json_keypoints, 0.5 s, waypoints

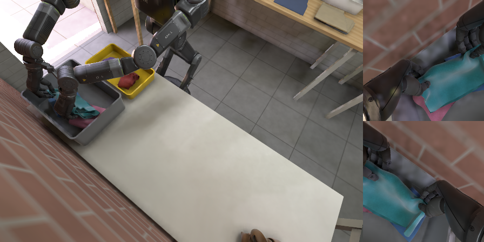R 680 -122 116, -19 10 -98, 98 12 -18, 5, tips 16 40 123, 23 59 125, 3 59 125, -12 56 122, -28 54 109. L 668 31 117, -17 -12 -98, -98 -1 18, 5, tips 22 -40 123, 22 -60 125, 4 -59 124, -12 -58 120, -27 -57 109. Base. Camera 673 650 892, -36 -23 -90, -65 76 7
{"right": {"points": [702.6, -134.0, 233.5, 668.0, -123.2, 118.4, 691.9, -120.4, 114.1], "thumb": [15.5, 39.5, 123.5], "index": [22.6, 59.1, 125.4], "middle": [3.2, 58.9, 125.4], "ring": [-12.3, 56.2, 121.6], "little": [-28.0, 54.4, 109.3]}, "left": {"points": [689.4, 45.7, 234.6, 656.2, 30.7, 119.6, 680.6, 31.0, 115.2], "thumb": [22.2, -39.6, 123.0], "index": [22.4, -60.1, 124.9], "middle": [4.5, -58.9, 124.3], "ring": [-12.1, -57.6, 120.0], "little": [-27.0, -57.1, 109.0]}, "base": [0.0, 0.0, 0.000]}

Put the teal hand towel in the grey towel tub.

{"right": {"points": [707.7, -134.0, 221.8, 679.8, -122.8, 105.2, 699.5, -120.5, 102.5], "thumb": [18.9, 70.8, 107.1], "index": [20.2, 40.9, 117.5], "middle": [4.1, 48.5, 121.0], "ring": [-11.8, 51.7, 119.7], "little": [-27.9, 54.3, 109.3]}, "left": {"points": [694.5, 45.9, 222.4, 668.2, 30.8, 105.8, 688.0, 31.1, 103.1], "thumb": [19.9, -69.1, 107.7], "index": [20.5, -42.3, 117.9], "middle": [4.7, -50.9, 120.6], "ring": [-12.0, -57.0, 119.8], "little": [-27.1, -57.0, 109.0]}, "base": [0.0, 0.2, 0.000]}
